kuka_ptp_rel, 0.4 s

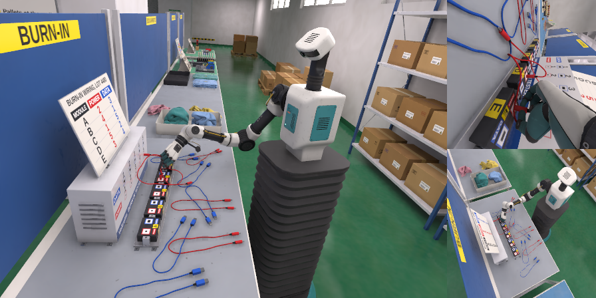R joints 17 22 92 52 -60 -93, 586 -301 901, 69 -18 -70, 25 97 1, 0, tips 15 36 106, 18 56 109, 7 45 63, -10 42 56, -22 41 51. Torso joints 401. Base. Camera 712 934 1619, -31 -84 -44, -95 31 8

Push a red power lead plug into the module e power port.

PTP_REL {A1 0.21, A2 -0.05, A3 0.34, A4 -0.29, A5 -0.39, A6 0.41}
